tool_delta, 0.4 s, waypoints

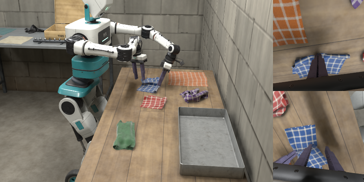R 23 820 2047, 13 99 1, -79 10 61, 50. L 154 855 2030, -34 94 3, -10 0 -99, 2. Base. Camera 876, 0 41 91, 100 0 0

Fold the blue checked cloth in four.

R498496504497502467500 L500500500500501500498 B500500500
